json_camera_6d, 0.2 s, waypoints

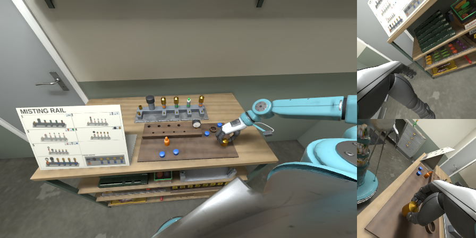R 239 107 607, 0 70 71, -100 -1 0, 27, tips 15 25 124, 24 67 125, 6 67 125. L -398 611 351, 0 70 71, 50 62 -61, 96, tips 15 12 123, 21 -106 124, 4 -106 125. Base. Head -30 46. Camera 1432, 0 -70 -71
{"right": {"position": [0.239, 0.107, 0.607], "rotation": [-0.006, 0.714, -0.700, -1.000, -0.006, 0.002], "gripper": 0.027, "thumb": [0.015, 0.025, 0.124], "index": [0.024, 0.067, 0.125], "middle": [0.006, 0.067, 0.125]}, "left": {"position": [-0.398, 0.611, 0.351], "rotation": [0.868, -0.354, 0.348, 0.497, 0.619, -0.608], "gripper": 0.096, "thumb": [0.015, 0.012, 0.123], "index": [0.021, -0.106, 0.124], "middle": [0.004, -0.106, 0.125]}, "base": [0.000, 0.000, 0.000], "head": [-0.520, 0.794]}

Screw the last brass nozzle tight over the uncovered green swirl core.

{"right": {"position": [0.244, 0.068, 0.584], "rotation": [0.281, 0.685, -0.672, -0.960, 0.198, -0.199], "gripper": 0.012, "thumb": [0.016, 0.041, 0.120], "index": [0.023, 0.060, 0.123], "middle": [0.006, 0.058, 0.122]}, "left": {"position": [-0.398, 0.611, 0.351], "rotation": [0.868, -0.355, 0.348, 0.497, 0.619, -0.608], "gripper": 0.096, "thumb": [0.015, 0.012, 0.123], "index": [0.021, -0.106, 0.124], "middle": [0.004, -0.106, 0.125]}, "base": [0.000, 0.000, 0.000], "head": [-0.520, 0.794]}
